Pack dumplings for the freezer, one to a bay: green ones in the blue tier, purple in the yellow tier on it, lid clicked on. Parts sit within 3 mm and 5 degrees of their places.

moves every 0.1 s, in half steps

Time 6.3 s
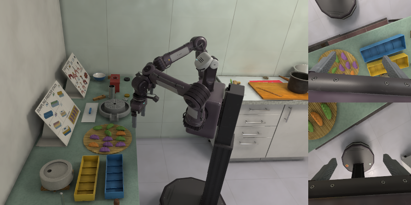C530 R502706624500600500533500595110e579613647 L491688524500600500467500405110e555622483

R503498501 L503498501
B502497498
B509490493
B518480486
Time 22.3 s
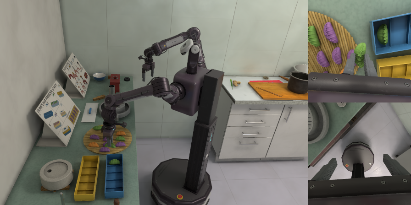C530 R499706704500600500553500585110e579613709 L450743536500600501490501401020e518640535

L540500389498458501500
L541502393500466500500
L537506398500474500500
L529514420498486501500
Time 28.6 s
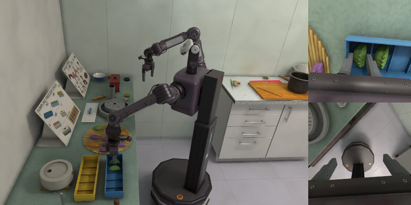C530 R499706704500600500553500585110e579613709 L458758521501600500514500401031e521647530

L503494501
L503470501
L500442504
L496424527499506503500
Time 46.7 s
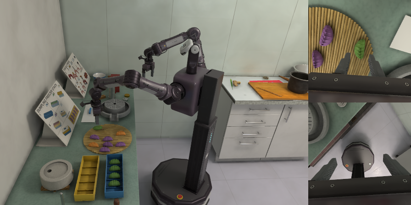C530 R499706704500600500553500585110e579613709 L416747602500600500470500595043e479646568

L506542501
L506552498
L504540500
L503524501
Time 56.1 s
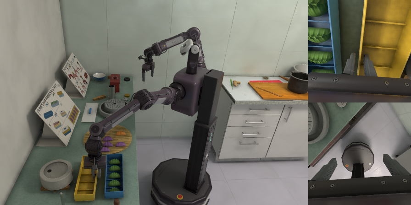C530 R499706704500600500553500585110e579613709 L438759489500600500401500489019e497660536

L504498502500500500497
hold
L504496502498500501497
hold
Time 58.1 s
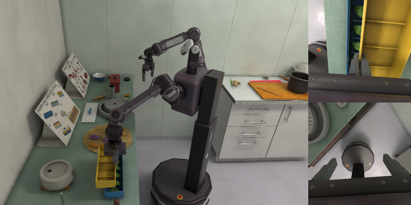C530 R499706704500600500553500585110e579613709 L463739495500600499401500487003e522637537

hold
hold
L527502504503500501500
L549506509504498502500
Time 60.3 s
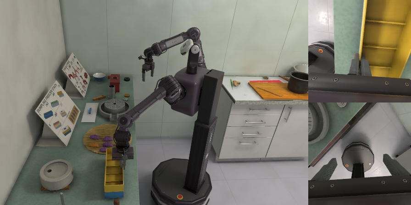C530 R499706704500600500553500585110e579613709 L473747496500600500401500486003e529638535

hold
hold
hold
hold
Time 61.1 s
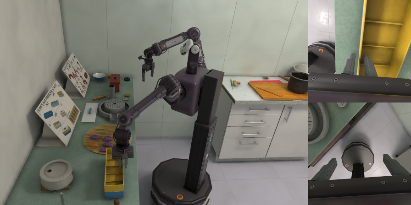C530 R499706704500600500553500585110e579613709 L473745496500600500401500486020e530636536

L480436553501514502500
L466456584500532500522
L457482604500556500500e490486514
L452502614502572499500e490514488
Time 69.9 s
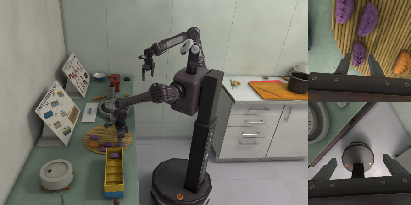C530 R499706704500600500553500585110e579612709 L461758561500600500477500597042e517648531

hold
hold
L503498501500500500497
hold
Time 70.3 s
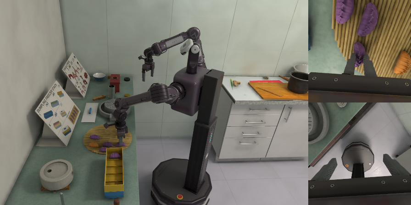C530 R499706704500600500553500585110e579613709 L461758561500600500477500597018e517648531

hold
L503494501
L503468501
L502438496
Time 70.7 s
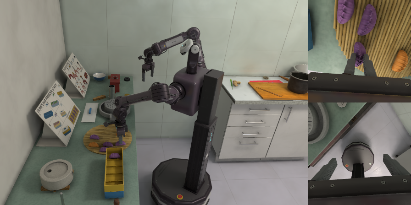C530 R499706704500600500553500585110e579613709 L461754561500600500477500597018e518646532

L502412477501502502503
L501402454
L500416422500504500500
L499438394499506498500e535490503
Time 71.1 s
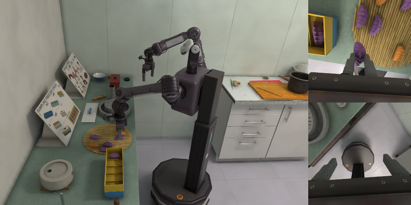C530 R499706704500600500553500585110e579612709 L461737551499600500479499598021e529638535

L498462378499508498497e521504496
L497480373500508500500
L500492374500506500500
L500500381498506501496
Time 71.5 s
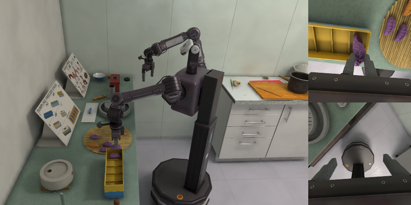C530 R499706704500600500553500585110e579613709 L460732524500600501484499599021e532637535

L500512407498504501508
L501520435
L502514466
hold
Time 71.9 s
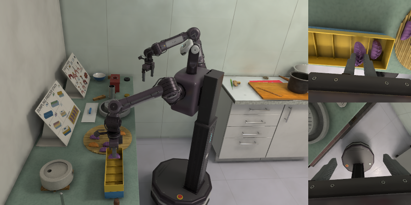C530 R499706704500600500553500585110e579613709 L460735508500600501486499599019e528639534

L504498502
hold
hold
hold
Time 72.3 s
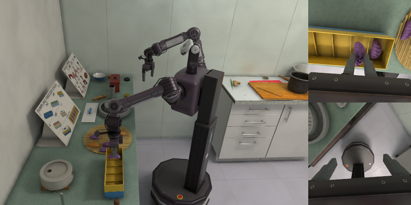C530 R499706704500600500553500585110e579613709 L460735508500600500486500599019e528639534

hold
hold
L504528502
L504554502
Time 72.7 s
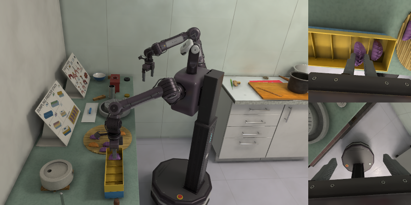C530 R499706704500600500553500585110e579613709 L460739509500600500486500599019e528640533

L501552502500502500500
L503532501
L503518501
L504510502498500501512
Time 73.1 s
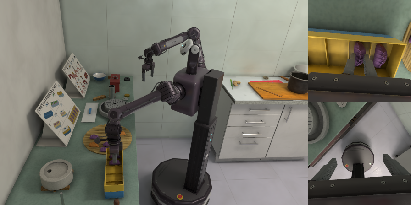C530 R499706704500600500553500585110e579613709 L460746509500600500487500599019e526643531

L503504501
hold
hold
hold
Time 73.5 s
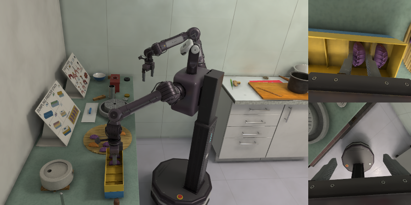C530 R499706704500600500553500585110e579613709 L460747509500600500487500599031e526644531

hold
L503492501
L503468501
L502444506
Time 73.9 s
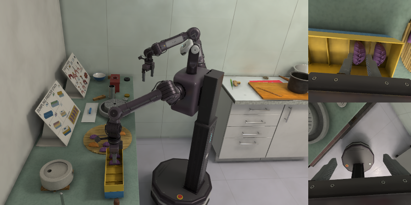C530 R499706704500600500553500585110e579613709 L460742509500600500487500599031e526643532

L493436533500502500500
L480444565500504500511
L468472594502508499500
L461502610502512499500
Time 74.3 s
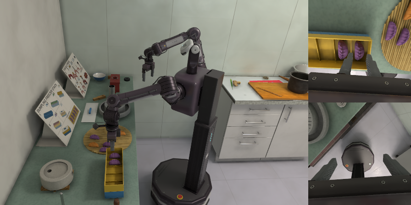C530 R499706704500600500553500585110e579613709 L454734525500600500492500600035e526638535

L461520617500514500500
L462524615500514500500
L462528612500514500500e440536496
L465532605501512502500
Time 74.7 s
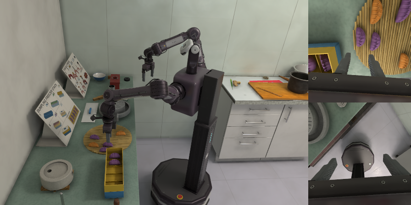C530 R499706704500600500553500585110e579613709 L445740550500600499502501600042e516643535

L474536581
L484536553500502500500
L495522525
hold
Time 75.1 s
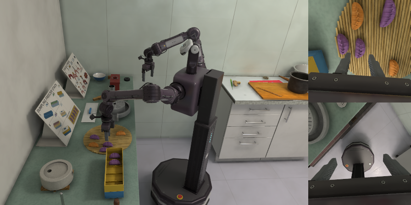C530 R499706704500600500553500585110e579613709 L441746559500600499504501600042e507650535

L503496501
hold
L503502501
L504528502
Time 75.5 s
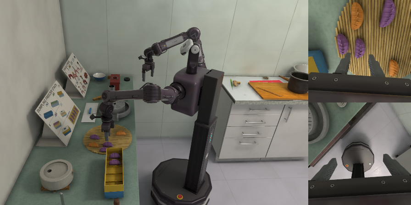C530 R499706704500600500553500585110e579613709 L442747559500600500504500600042e507650535

L505552504
L504550502
L503534501
L504518502501500502500
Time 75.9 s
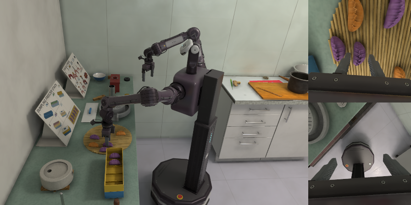C530 R499706704500600500553500585110e579613709 L442757560500600500504500600042e504655534

L506510501501500502478
hold
hold
L500498500
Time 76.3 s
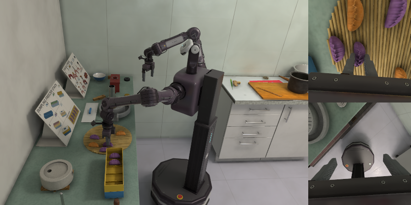C530 R499706704500600500553500585110e579613709 L442758560500600500504500600020e504655534

L500498500500500500497
L503498501
L503494501
L503474501
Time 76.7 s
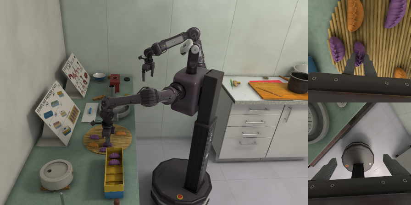C530 R499706704500600500553500585110e579613709 L442758560500600500504500600019e504655534

L503448498
L507422488
L513410475500498500500
L520418447500494500500
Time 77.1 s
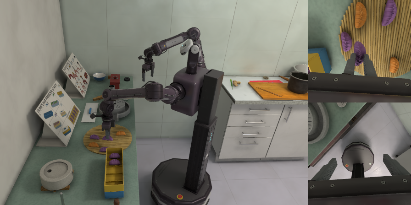C530 R499706704500600500553500585110e579613709 L443741556500600500503500600018e510647535

L528436418500492500500
L532454401500492500500
L533470396500490500500
L535482395500490500500
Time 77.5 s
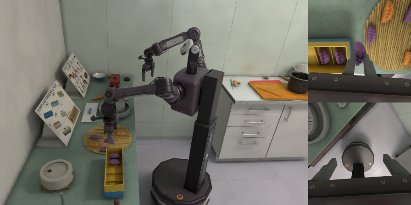C530 R499706704500600500553500585110e579613709 L450732534500600501496499600018e522640535

L536488394499490498500
L535492392497490499500
L535496392498492501500
L534502397500492500500
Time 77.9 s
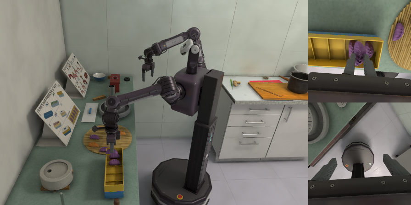C530 R499706704500600500553500585110e579613709 L457731510500600500489500599018e526638535

L533506403500494500500
L525514424
L518518450
L511512476
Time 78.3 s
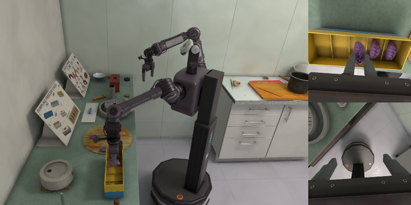C530 R499706704500600500553500585110e579613709 L461735495500600501487499599018e525640534

hold
hold
hold
hold
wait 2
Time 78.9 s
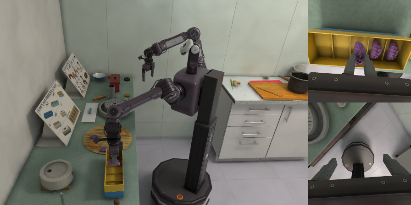C530 R499706704500600500553500585110e579613709 L461735495500600500487500599018e525641534

L500498500
hold
hold
hold
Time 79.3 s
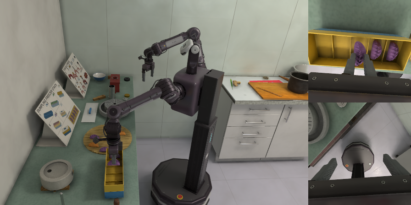C530 R499706704500600500553500585110e579613709 L461735495500600500487500599018e524641533

L506528501500498500500
L507554503
L504552502
L503532501498500501500
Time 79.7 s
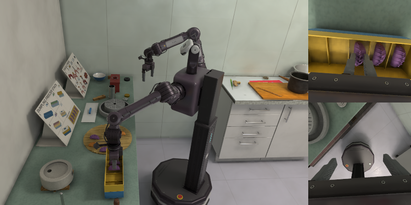C530 R499706704500600500553500585110e579613709 L461744495500600501486499599018e524645531

L506518501
L504510502500500500512
L503504501500500500500
hold
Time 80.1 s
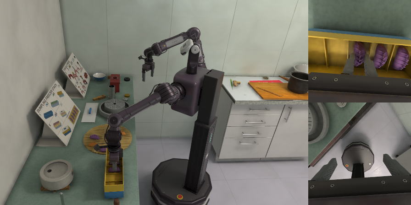C530 R499706704500600500553500585110e579613709 L462747495500600500486500599028e524646531

hold
L503494501
L503474501
L502450506
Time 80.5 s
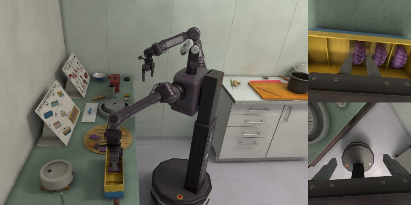C530 R499706704500600500553500585110e579613709 L462743495500600500486500599030e524645531

L493436523
L483436547500500500512
L469458574500502500500e495488508
L461484594
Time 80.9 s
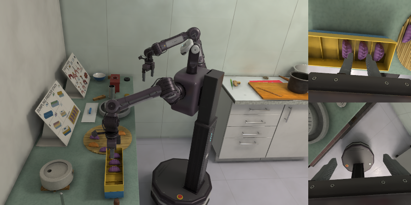C530 R499706704500600500553500585110e579613709 L456733508500600500487500599036e525640534

L456500602500502500500
L456506602500504500500
L456512602
L458516601500502500500
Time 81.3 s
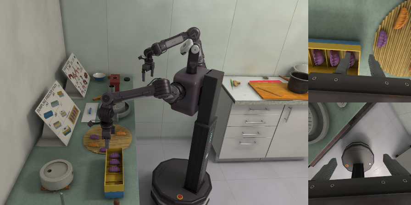C530 R499706704500600500553500585110e579613709 L447734527500600499489501599042e519641534

L461528594501502502500
L467540583503502501500
L477546557
L487544532500502500500
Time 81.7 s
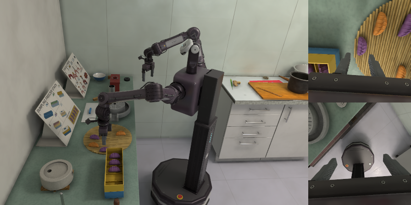C530 R499706704500600500553500585110e579613709 L439744546500600500490500600042e510648534

L497526514
hold
hold
hold
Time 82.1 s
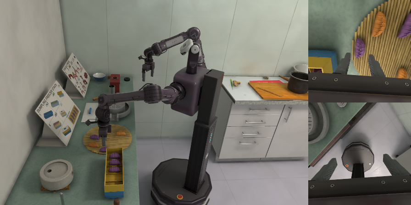C530 R499706704500600500553500585110e579613709 L439746546500600500491500600042e508650534

hold
hold
L502518503
L503536505
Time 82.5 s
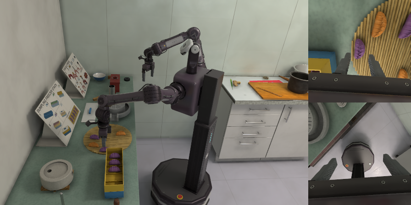C530 R499706704500600500553500585110e579613709 L439749547500600500491500600042e508651534

L504544502
L504542500
L503528501
L503512501
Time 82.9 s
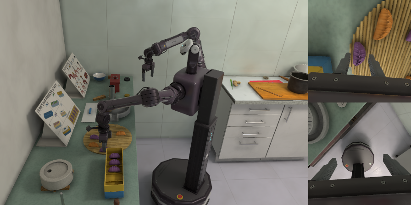C530 R499706704500600500553500585110e579613709 L439757547500600500491500600042e505655533

L503506501
L503506501501498502477
L503504501
L503500501500500500500
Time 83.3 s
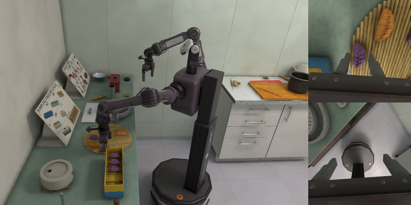C530 R499706704500600500553500585110e579613709 L439758547500600500490500600042e505655533

hold
hold
hold
hold
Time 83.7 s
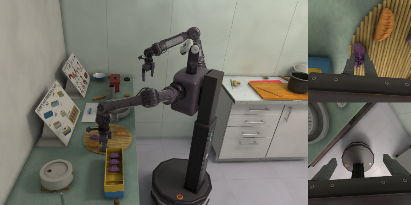C530 R499706704500600500553500585110e579613709 L439758547500600500490500600020e505655533

hold
L503494501
L503472501
L504444500
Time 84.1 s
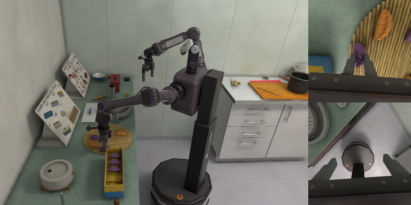C530 R499706704500600500553500585110e579613709 L439754547500600500490500600020e506654533

L506414491
L511400481
L521406455
L531424426500498500500
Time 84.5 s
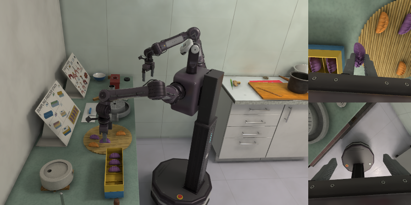C530 R499706704500600500553500585110e579613709 L442735540500600500490500600020e513645535

L538452404
L544476394500498500500
L543490389500498500500
L543496389500496500500
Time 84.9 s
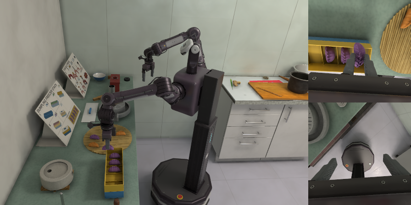C530 R499706704500600500553500585110e579613709 L450730516500600501488499599020e521640535

L545500388
L546502390497498499500
L544506394
L541510400500498500500
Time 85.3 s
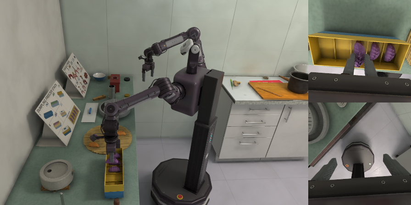C530 R499706704500600500553500585110e579613709 L458731495500600500487500599020e522640534

L532516420
L522520445
L514514474
hold
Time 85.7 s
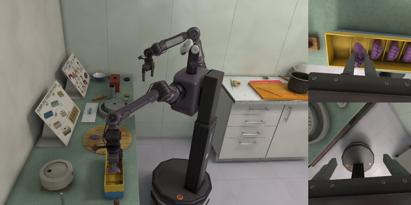C530 R499706704500600500553500585110e579613709 L463735482500600501486499599020e519644533

hold
L501496502498500501500
hold
hold
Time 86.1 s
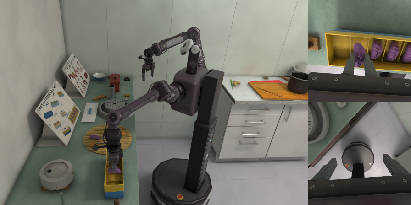C530 R499706704500600500553500585110e579613709 L463735482500600500486500599020e520644533

L503528501
L503554501500502500500
L503552501
L503534501e495524489
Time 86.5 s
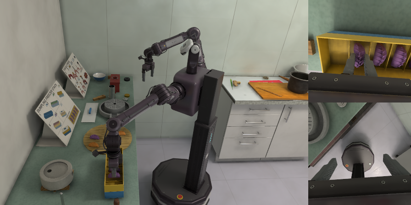C530 R499706704500600500553500585110e579613709 L463745482500600500487500599020e519648530

L504518502e497518492
L504510502500500500511
hold
hold
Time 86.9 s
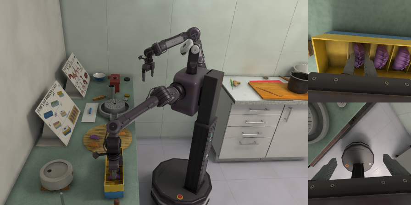C530 R499706704500600500553500585110e579613709 L463747482500600500487500599021e519650529

hold
hold
hold
L503494501
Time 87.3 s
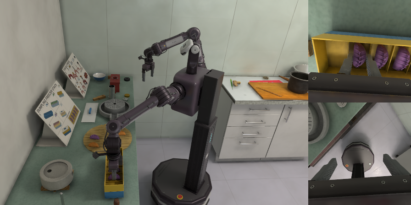C530 R499706704500600500553500585110e579613709 L463747482500600500487500599031e519650529

L503472501
L500446504
L490436528
L477442560500502500511
